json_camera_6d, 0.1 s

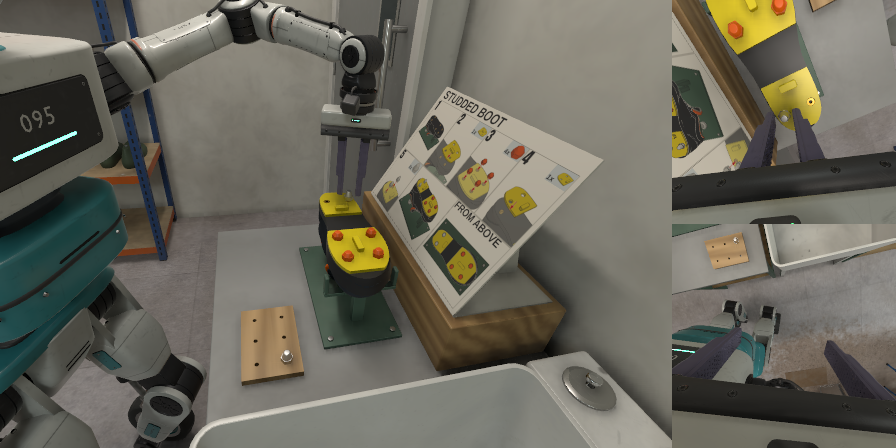R -298 -45 201, -6 84 54, -12 53 -84, 128. L 28 -76 760, -7 84 54, -100 -9 1, 27. Base. Camera 536, 6 -84 -54
{"right": {"position": [-0.298, -0.045, 0.201], "rotation": [0.991, 0.116, -0.067, -0.119, 0.532, -0.838], "gripper": 0.128}, "left": {"position": [0.028, -0.076, 0.760], "rotation": [-0.057, 0.538, -0.841, -0.996, -0.086, 0.013], "gripper": 0.027}, "base": [0.000, 0.000, 0.000]}

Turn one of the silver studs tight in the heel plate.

{"right": {"position": [-0.298, -0.045, 0.201], "rotation": [0.991, 0.116, -0.067, -0.119, 0.532, -0.838], "gripper": 0.128}, "left": {"position": [0.028, -0.072, 0.762], "rotation": [0.262, 0.536, -0.802, -0.963, 0.089, -0.255], "gripper": 0.027}, "base": [0.000, 0.000, 0.000]}
